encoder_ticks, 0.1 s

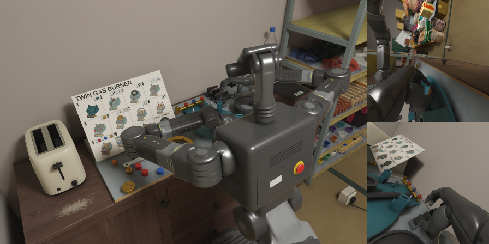R joints 108 77 -106 107 123 -18 -36, 551 -275 108, 39 33 -86, 65 56 51, 48, tips 15 15 124, 23 79 126, 6 78 125, -10 40 66, -21 39 60. L joints 87 21 -87 127 55 -49 -18, 348 -120 52, 52 -30 -80, 48 88 -2, 11, tips 15 -28 124, 15 -65 125, 6 -43 74, -10 -40 66, -21 -39 60. Torso joints 185. Base. Camera -426 557 847, 71 -40 -59, -53 -85 -5
3275,2929,847,3270,3445,1839,1635,48,15,15,124,23,79,126,6,78,125,-10,40,66,-21,39,60,3040,2290,1054,3487,2675,1488,1838,11,15,-28,124,15,-65,125,6,-43,74,-10,-40,66,-21,-39,60,185,0,0,2048

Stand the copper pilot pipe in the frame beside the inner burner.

3275,2929,846,3270,3444,1839,1636,48,15,15,125,23,79,126,6,79,125,-10,41,66,-21,39,60,3003,2304,1042,3524,2547,1490,1843,11,15,-28,124,14,-65,125,6,-44,74,-10,-40,66,-21,-39,60,185,0,0,2048
